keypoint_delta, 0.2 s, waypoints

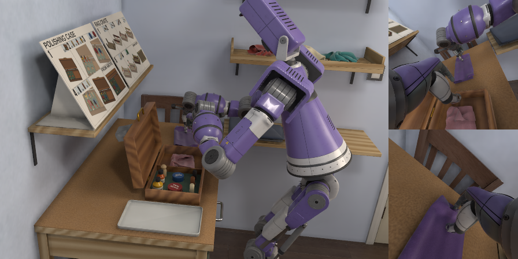R -4 807 1888, 1 100 -2, 1 2 100, 23, tips 15 20 124, 15 74 125, 6 43 74, -10 41 66. L 38 694 1574, -7 98 19, 32 20 -93, 24, tips 15 -20 124, 15 -74 126, 6 -44 74, -10 -40 66. Base. Camera 826, 2 39 92, 100 -5 0

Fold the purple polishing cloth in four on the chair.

R500500500500500495500500504t500497500i500503500m500500500r500500500 L500500500499499504501501496t500500500i500500500m500500499r500499499 B500500500
